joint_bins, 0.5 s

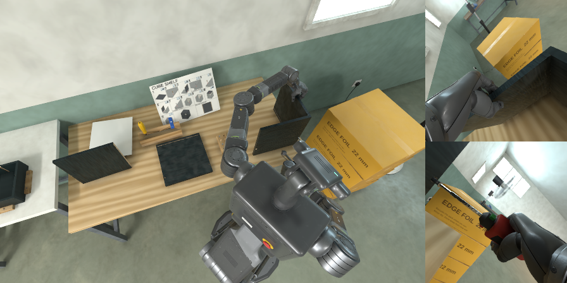R joints 44 -6 -91 57 -31 -92 108, 537 18 817, 61 -31 -73, 68 -26 68, 0, tips 15 37 119, 21 51 122, 5 44 119, -12 47 119, -28 66 109. L joints 83 38 -74 50 91 -63 -24, 654 319 1025, -5 3 -100, -85 53 6, 8, tips 15 -31 124, 22 -55 126, 6 -54 125, -12 -53 121, -27 -52 108. Torso joints 358. Base. Camera -295 1 2033, 34 38 -86, 73 -69 -2

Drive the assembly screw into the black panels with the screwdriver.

128 128 127 126 126 129 129 0 128 128 128 128 128 128 128 128 128 128 128 128 128 128 128 128 128 128 128 128 128 128 0 128 128 128 128 128 128 128 128 128 128 128 128 128 128 128 128 128 128 128
